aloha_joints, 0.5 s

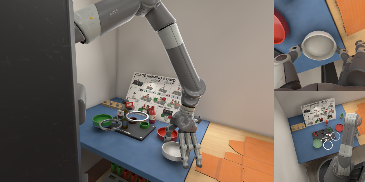R joints 69 54 -21 103 15 45 54, 92 -484 45, -2 17 -98, -99 -13 0, 106, tips 0 -67 176, 30 116 164, 0 62 178, -30 110 169. Torso joints 882. Base. Camera -484 -129 499, 92 -26 -29, -26 -96 5
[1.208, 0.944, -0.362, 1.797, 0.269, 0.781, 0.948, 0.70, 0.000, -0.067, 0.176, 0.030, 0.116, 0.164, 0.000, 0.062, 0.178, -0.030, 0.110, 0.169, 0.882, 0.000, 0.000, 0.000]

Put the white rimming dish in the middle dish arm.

[1.140, 0.719, -0.445, 1.853, 0.109, 0.981, 0.959, 0.60, 0.000, -0.050, 0.176, 0.030, 0.101, 0.174, 0.000, 0.039, 0.177, -0.030, 0.102, 0.173, 0.884, 0.000, 0.000, 0.000]
